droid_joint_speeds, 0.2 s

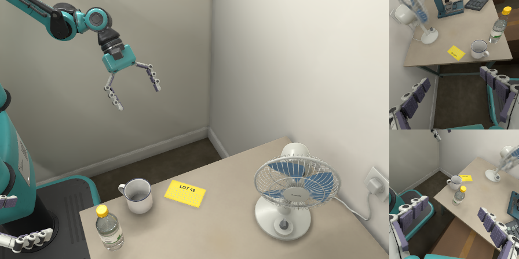R joints 91 -1 131 43 112 67, 189 -427 928, 64 36 -68, 50 -86 2, 116. L joints -17 17 132 35 67 111, 509 -112 888, 21 -62 -75, -97 -23 -8, 116. Torso joints 16. Camera 377 -906 1590, 25 64 -73, 93 -37 -1

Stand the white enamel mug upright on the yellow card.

[0.00, 0.00, 0.00, 0.00, 0.00, 0.00, 0.00, -0.59, 0.10, 0.11, -0.58, -0.11, 0.95, 0.00, 0.000]
